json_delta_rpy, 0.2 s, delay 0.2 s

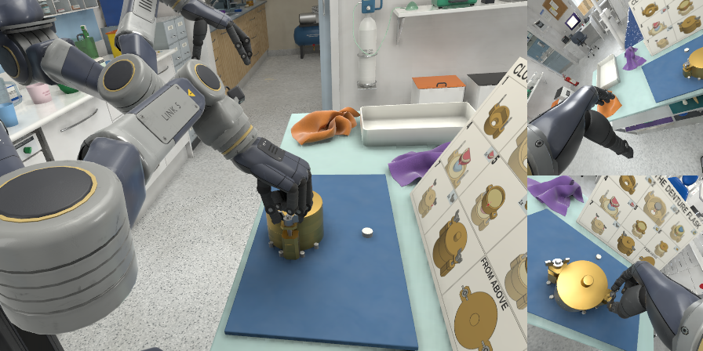R 486 -204 90, 0 1 -100, 90 -44 0, 10, tips 11 28 125, 16 63 126, 7 44 74, -10 40 66, -21 39 59. L 460 182 262, 0 0 -100, -98 17 0, 96, tips 15 12 123, 21 -106 124, 4 -106 125, -13 -107 122, -28 -104 102. Base. Camera 365 -688 433, 16 87 -47, 97 -24 -11

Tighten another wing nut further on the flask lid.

{"right": {"rotation": {"roll": 0.1, "pitch": -0.1, "yaw": -9.6}, "grip": 0.00, "thumb": {"thumb_x": 0.9, "thumb_y": 0.6, "thumb_z": -0.2}}, "left": {"position": {"x": 0.2, "y": 0.3, "z": -0.1}}}
